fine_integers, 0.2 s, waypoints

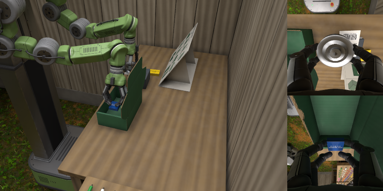R 471 -147 905, 0 -34 -94, 100 -1 0, 41, tips 18 -27 146, 18 30 146, -18 16 143, -18 -16 144. L 456 160 928, 0 0 -100, 4 100 0, 80, tips 18 49 147, 18 -47 146, -18 -45 146, -18 46 146. Base. Camera 831 -970 1640, -20 76 -61, 97 26 0
47099,-14733,90459,20415,20246,-3550,4131,1850,-2698,14630,1842,3032,14617,-1842,1597,14341,-1842,-1585,14360,45599,15960,92810,-628,-31383,-24,8016,1821,4923,14656,1842,-4693,14640,-1842,-4525,14626,-1842,4609,14608,0,0,0

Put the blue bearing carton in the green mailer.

47192,-14750,90142,20410,20246,-3558,2661,1848,-1864,14401,1842,1910,14371,-1842,1568,14331,-1842,-1476,14309,45601,15955,92868,-629,-31382,-25,6514,1761,2911,14479,2242,-1198,14040,-1442,-1026,13925,-1442,1007,13909,-2,-6,1
